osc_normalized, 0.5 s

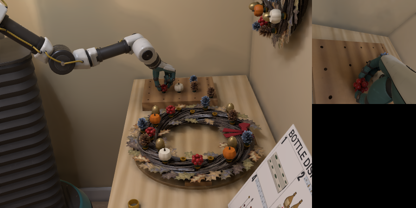R 642 -222 31, 0 0 -100, 94 34 0, 27, tips 15 26 124, 24 67 125, 6 68 125, -10 41 65, -21 39 59. Base. Camera 90 -1549 721, 32 82 -47, 92 -39 -6

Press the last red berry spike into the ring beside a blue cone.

[-0.033, -0.072, 0.387, 0.000, 0.000, 0.000, 0.77, 0.006, 0.062, -0.031, -0.005, -0.028, -0.008, -0.003, -0.036, -0.014, 0.001, -0.001, -0.024, 0.005, 0.003, -0.014, 0.000, 0.000, 0.000]
